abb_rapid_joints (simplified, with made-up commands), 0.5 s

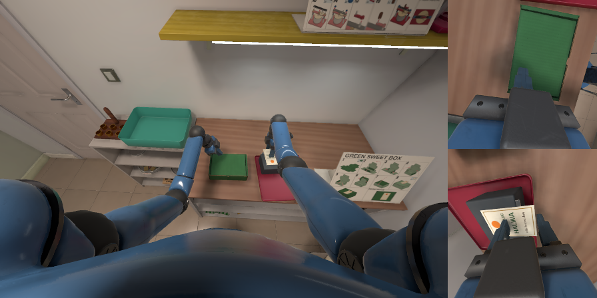R joints 3 43 40 -3 -94 -100, 618 -256 949, -20 -4 -98, 97 11 -20, 59. L joints -7 19 83 26 -93 -79, 565 54 986, 8 -45 -89, -100 -2 -7, 0. Torso joints 821. Base. Camera 101 4 1735, 55 3 -83, 5 -100 0
T_ROB_R: MoveAbsJ [3.2,42.6,40.4,-2.7,-94.5,-99.6], v10, fine, tool0;
T_ROB_R: g_MoveTo 59.3;
T_ROB_L: MoveAbsJ [-7.4,19.0,83.0,26.2,-93.1,-78.8], v10, fine, tool0;
T_ROB_L: g_MoveTo 0.0;
Set_torso [821.4];
Set_base [0.0,0.0,0.0];

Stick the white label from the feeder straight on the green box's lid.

T_ROB_R: MoveAbsJ [3.3,40.6,45.5,-2.7,-97.5,-99.8], v50, fine, tool0;
T_ROB_L: MoveAbsJ [-7.4,19.0,83.1,26.2,-93.1,-78.8], v10, fine, tool0;
T_ROB_L: g_MoveTo 0.3;
Set_base [-0.1,0.0,0.0];
